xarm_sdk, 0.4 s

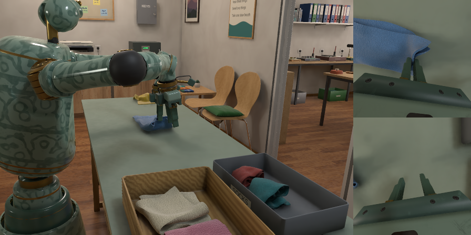R 495 -236 142, 17 3 -98, 2 -100 -2, 41. L 531 65 69, 1 2 -100, -4 -100 -2, 8. Base. Camera 148 -1268 469, 32 91 -28, 95 -32 2
right.set_servo_cartesian([494.8, -235.8, 141.7, -178.7, -9.9, 1.1])
right.set_gripper_position(313)
left.set_servo_cartesian([531.3, 65.3, 68.6, -178.8, -0.3, -2.1])
left.set_gripper_position(62)
base.move(0.0, 0.0, 0.0)

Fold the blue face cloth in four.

right.set_servo_cartesian([494.5, -235.6, 141.6, -178.7, -9.9, 1.1])
left.set_servo_cartesian([531.4, 91.1, 97.4, -186.6, -0.3, -1.7])
left.set_gripper_position(54)
